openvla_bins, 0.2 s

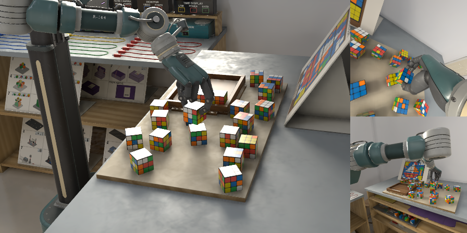R 48 -27 1214, 5 89 45, 81 23 -54, 38, tips 15 21 124, 24 73 125, 6 73 125, -10 42 56, -22 42 51. Base. Camera 657, -6 -89 -46

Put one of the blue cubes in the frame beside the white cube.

138 114 154 125 80 104 60 128 128 128 128 128 128 128 128 128 128 128 128 128 128 128 128 128 128
